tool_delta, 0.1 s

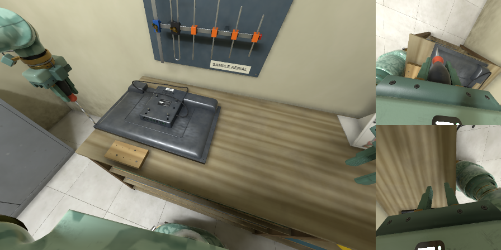R 370 295 100, -1 100 0, -20 -1 -98, 30. L -439 338 399, -3 100 2, 18 -2 98, 35. Base. Head 11 53. Camera 1262, 0 80 60, 100 0 0

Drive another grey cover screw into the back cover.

R500500500 L500500501501501464465 B500500500
